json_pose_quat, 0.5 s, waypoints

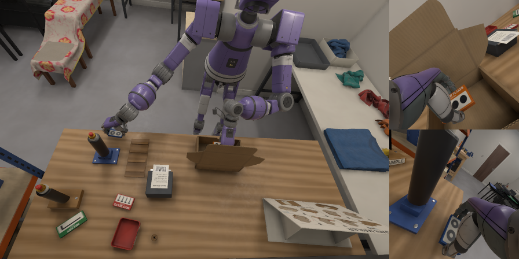R 451 -581 51, 0 0 -100, 0 -100 0, 71, tips 15 4 124, 20 89 125, 4 89 125, -12 90 122. L 486 -13 121, 1 0 -100, -100 -5 -1, 47, tips 16 -12 124, 21 -74 125, 4 -74 125, -12 -74 122. Base. Camera 922 -210 937, -54 5 -84, -9 99 12
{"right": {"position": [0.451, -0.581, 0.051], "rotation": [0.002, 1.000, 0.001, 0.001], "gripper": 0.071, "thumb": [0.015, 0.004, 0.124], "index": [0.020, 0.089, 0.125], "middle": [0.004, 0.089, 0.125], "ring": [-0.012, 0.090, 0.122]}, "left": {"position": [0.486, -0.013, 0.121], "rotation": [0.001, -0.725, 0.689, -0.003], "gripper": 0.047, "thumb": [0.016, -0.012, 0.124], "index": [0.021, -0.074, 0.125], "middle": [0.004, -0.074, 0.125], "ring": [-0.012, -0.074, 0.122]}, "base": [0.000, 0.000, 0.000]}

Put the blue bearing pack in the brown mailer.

{"right": {"position": [0.451, -0.582, 0.051], "gripper": 0.056, "thumb": [0.016, 0.018, 0.124], "index": [0.021, 0.081, 0.125], "middle": [0.004, 0.085, 0.125], "ring": [-0.012, 0.088, 0.122]}, "left": {"position": [0.486, -0.013, 0.028], "rotation": [0.001, -0.724, 0.690, -0.003], "gripper": 0.032, "thumb": [0.015, -0.025, 0.122], "index": [0.021, -0.067, 0.124], "middle": [0.004, -0.071, 0.125], "ring": [-0.012, -0.073, 0.122]}}
